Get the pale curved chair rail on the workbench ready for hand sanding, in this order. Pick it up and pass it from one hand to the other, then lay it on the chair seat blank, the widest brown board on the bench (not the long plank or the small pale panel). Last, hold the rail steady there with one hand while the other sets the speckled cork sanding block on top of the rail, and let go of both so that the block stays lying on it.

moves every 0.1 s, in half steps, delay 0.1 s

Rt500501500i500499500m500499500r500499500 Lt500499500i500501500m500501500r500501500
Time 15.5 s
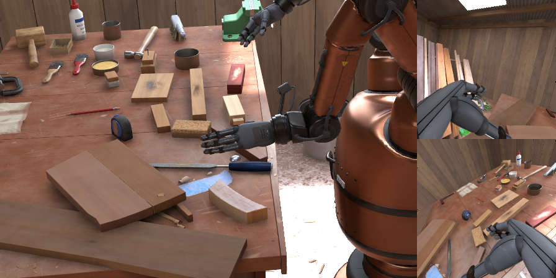C529 R518678716453550427441543568081t513490603i518589604m503590605r489590602e603589711 L494680575422538550561525575081t513510603i518411604m503411605r489410602e569600559

R497502495501498502500t500505501i500495501m500495500r500495500 L496500498t500496501i500505501m500505500r500505500
R488506486503492501500i500493501 L488502494498502497500t500495501i500507501r500505500
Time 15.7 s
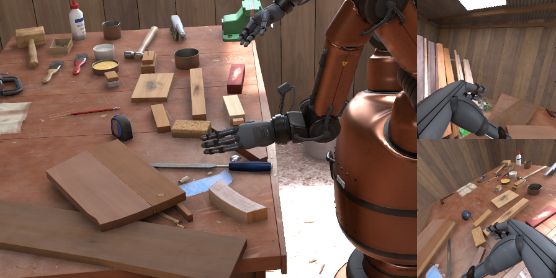C529 R518678716453550427440543568081t513491604i518588605m503589605r489589602e603589711 L494680575422538550561525575081t513509604i518412605m503411605r489411602e569600559

R476514473504484502500t500506501i500494501m500495500r500495500 L476508490497506492500t500493501i500506501m500505500r500505500
R464520459508478504500m500495500r500495500 L466514490498508490500m500505500r500505500
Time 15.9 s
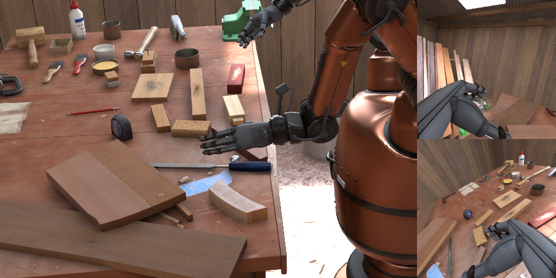C529 R516679714456551426438542566077t513494604i518583605m503585605r490585602e602589712 L493680574423540550562525574077t513506604i518417605m503415605r489415602e569600559

R454526447510472508500t500507501i500498500m500498500 L464524491495510486500t500489502i500505501m500503501
R449530438511468509500t500518501i500491501m500496500r500498500 L472536495494512485500t500499500i500499500m500501500
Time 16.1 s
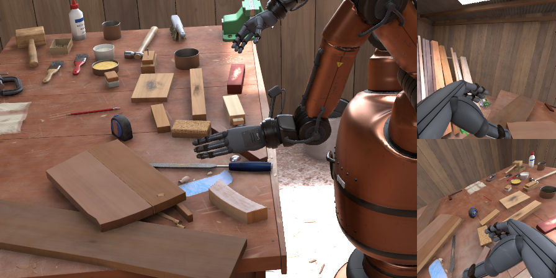C529 R512682709462552424431538561072t513497605i518581606m503582605r490582602e598591714 L489682573427544553566523572071t513502605i518419606m503418605r490418602e568601559

R452532434511466509500t500507501i500497500m500498500 L483538500494512485500t500489501i500505501m500503500
R455532431511466509500t501514500i500492501m500494500 L492534506495508489500t501480499i500511500m500506499
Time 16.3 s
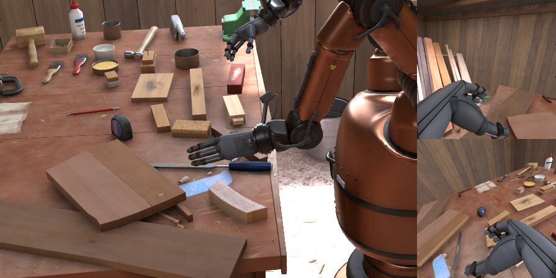C529 R507686702470554422422533553059t513507606i518576606m503581605r490581602e591593716 L486687573432549555570521568067t513499605i518420606m503419606r490419602e566602558

R458534432510466510500t500490499i500505499m500501500 L499524506497506492500t500503500i500498500m500500499
R461536430510466510500 L501512504t500512499i500494499m500498500
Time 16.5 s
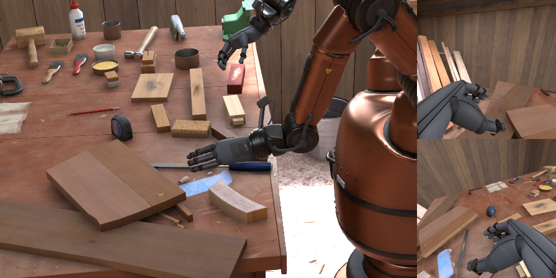C529 R503689694478557421415529544053t513511606i518574606m503578605r490581602e585597718 L486690573436553556573519566049t513487606i518427607m503422605r490419602e565604558

R464536427508466512500 L501504502499500498500
R468534425508466512500m500501500
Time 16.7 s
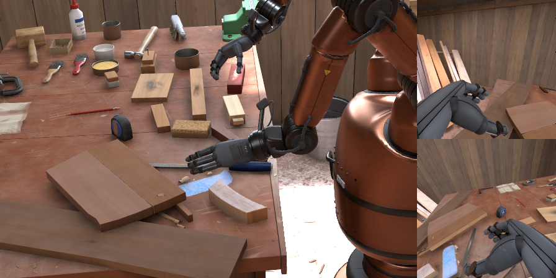C529 R499694686486559420409524533066t513501605i518579606m503580605r490581602e578600720 L486691574437553556574518565065t513498606i518420606m503420605r490419602e564605558

R470536426506466513500
R474536423506464513500
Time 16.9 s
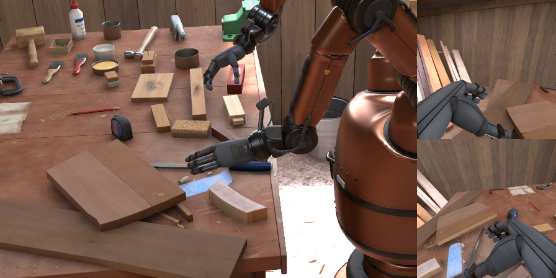C529 R496698678494560421404519522069t513499605i518580605m503581605r490581602e571605720 L486691574437554556573518565070t513502605i518419606m503419605r490419602e564604558

R477538421506464513500
R480538419505466514500
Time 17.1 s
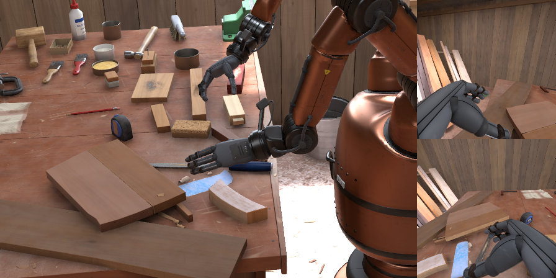C529 R493702669502562422401514508070t513498605i518580605m503581605r490581602e564609720 L486691574437554556573518565070t513502605i518419606m503419605r490419602e564604558

R483540417503466515500
R486540417503466515500
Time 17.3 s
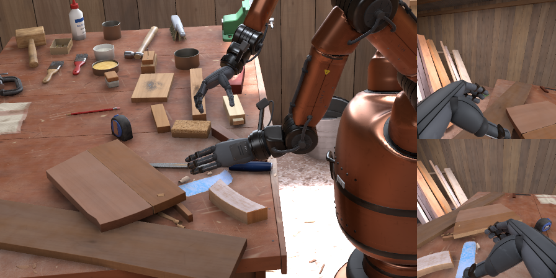C529 R491706660509563423400508496070t513498605i518580605m503581605r490581602e557614718 L486691574437554556573518565070t513502605i518419606m503419605r490419602e564604558

R491540416503466515500
R492540415500466514500
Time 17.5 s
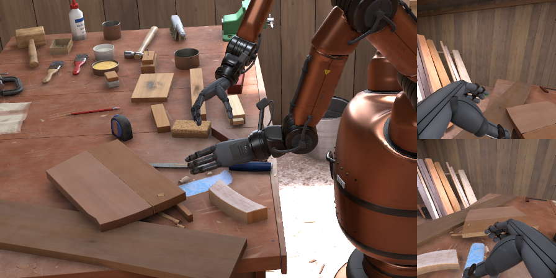C529 R490712649517565426402502480070t513498605i518580605m503581605r490581602e548623714 L486691574437554556573518565070t513502605i518419606m503419605r490419602e564604558

R496540413500466514500
R499542411499466513500
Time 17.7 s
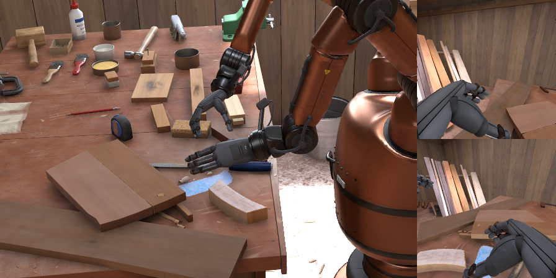C529 R490716640523566428406496467070t513498605i518580605m503581605r490581602e542629710 L486691574437554556573518565070t513502605i518419606m503419605r490419602e564604558

R504540414499468513500
R504538422498470511500
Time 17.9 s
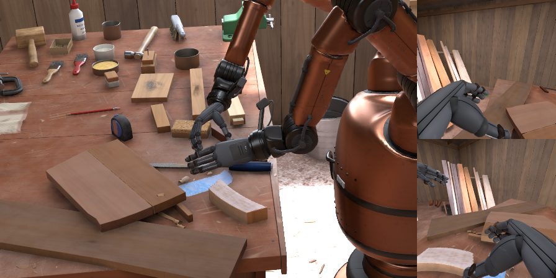C529 R490720632527567430409493458070t513498605i518580605m503581605r490581602e539632708 L486691574437554556573518565070t513502605i518419606m503419605r490419602e564604558

R506528438497476509500
R505520458497484507500
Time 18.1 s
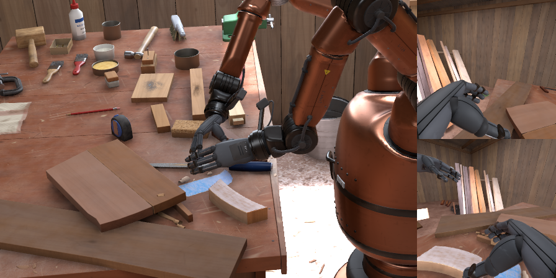C529 R491724624532567433415489448070t513498605i518580605m503581605r490581602e535637702 L486691574437554556573518565070t513502605i518419606m503419605r490419602e564604558

R503510476499492506500
hold
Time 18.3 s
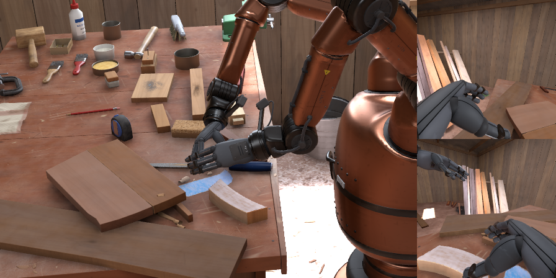C529 R492726620534567434418486444070t513498605i518580605m503581605r490581602e533641699 L486691574437554556573518565070t513502605i518419606m503419605r490419602e564604558

R500500500500500500500
hold
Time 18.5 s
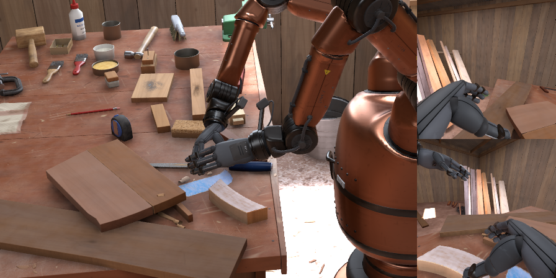C529 R492726620533568434418486444070t513498605i518580605m503581605r490581602e533642698 L486691574437554556573518565070t513502605i518419606m503419605r490419602e564604558

hold
R502508496
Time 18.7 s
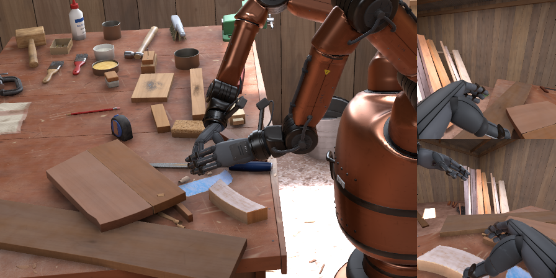C529 R491726620534567434418486444070t513498605i518580605m503581605r490581602e533642698 L486691574437554556573518565070t513502605i518419606m503419605r490419602e564604558

R505520489
R509540482
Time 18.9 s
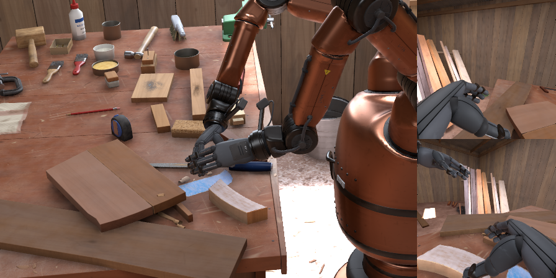C529 R492727619534567434418486444070t513498605i518580605m503581605r490581602e532642698 L486691574437554556573518565070t513502605i518419606m503419605r490419602e564604558

R513560474
R513564476
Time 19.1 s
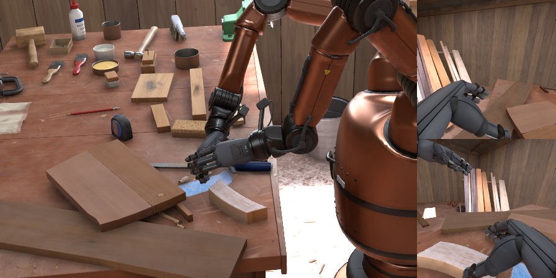C529 R493732617534567434418486444070t513498605i518580605m503581605r490581602e531646698 L486691574437554556573518565070t513502605i518419606m503419605r490419602e564604558

R509554482
R506540488
